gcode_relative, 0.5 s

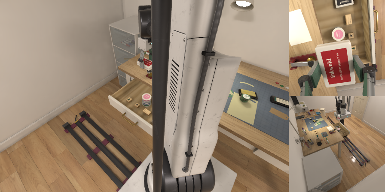R 461 -361 334, 0 0 -100, 1 100 0, 63. Base. Camera 32 141 780, 45 -50 -74, -75 -66 0

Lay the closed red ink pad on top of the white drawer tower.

G91 G1 X0.0 Y0.0 Z0.0 A0.0 B0.0 C0.0 S59.0
M100 (base) 70.7 1.8 -4.0
